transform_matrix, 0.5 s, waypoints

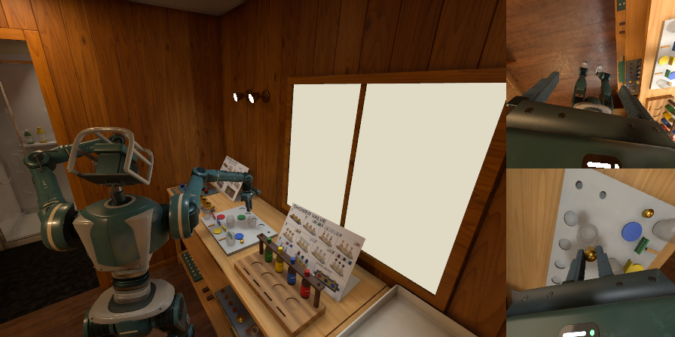R 463 -548 159, -3 -7 -100, -82 57 -1, 21. L 400 116 435, 0 0 -100, 0 -100 0, 110. Base. Camera -795 -366 893, 93 -15 -34, -16 -99 0
right matrix: -0.564 -0.825 -0.034 0.463 -0.822 0.565 -0.075 -0.548 0.081 -0.014 -0.997 0.159; gripper: 0.021
left matrix: 1.000 0.001 0.000 0.400 0.001 -1.000 0.000 0.116 0.000 0.000 -1.000 0.435; gripper: 0.110
base: 0.000 0.000 0.000

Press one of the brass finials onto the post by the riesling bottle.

right matrix: -0.420 -0.907 -0.032 0.278 -0.904 0.421 -0.074 -0.563 0.081 -0.002 -0.997 0.205; gripper: 0.000
left matrix: 1.000 0.001 0.000 0.400 0.001 -1.000 -0.001 0.116 0.000 0.001 -1.000 0.435
